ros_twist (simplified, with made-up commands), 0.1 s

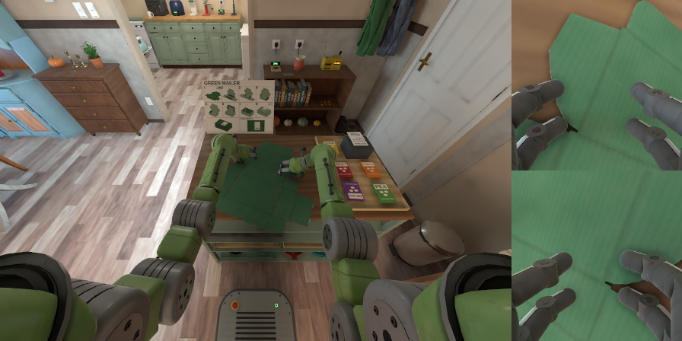R 645 -151 932, 39 38 -84, 1 -91 -41, 40, tips 18 -28 147, 18 28 147, -18 27 147, -18 -28 147. L 745 40 936, 51 -35 -79, 0 -91 41, 56, tips 18 36 147, 18 -36 147, -18 -35 146, -18 36 147. Base. Head 0 50. Camera 110 0 1584, 64 0 -77, 0 -100 0

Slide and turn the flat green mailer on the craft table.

right_twist: {linear: {x: -0.045, y: 0.043, z: 0.003}, angular: {x: -0.03, y: 0.12, z: -0.01}}
right_gripper: {position: 0.040}
right_thumb: {thumb_x: 0.000, thumb_y: 0.000, thumb_z: 0.000}
right_index: {index_x: 0.000, index_y: 0.000, index_z: 0.000}
right_middle: {middle_x: 0.000, middle_y: 0.000, middle_z: 0.000}
right_ring: {ring_x: 0.000, ring_y: 0.000, ring_z: 0.000}
left_twist: {linear: {x: -0.170, y: 0.092, z: 0.000}, angular: {x: -0.04, y: 0.18, z: -0.10}}
left_gripper: {position: 0.056}
left_thumb: {thumb_x: 0.000, thumb_y: 0.000, thumb_z: 0.000}
left_index: {index_x: 0.000, index_y: 0.000, index_z: 0.000}
left_middle: {middle_x: 0.000, middle_y: 0.000, middle_z: 0.000}
left_ring: {ring_x: 0.000, ring_y: 0.000, ring_z: 0.000}
cmd_vel: {linear: {x: 0.000, y: 0.000}, angular: {z: 0.00}}
head: {pan: 0.00, tilt: 0.00}
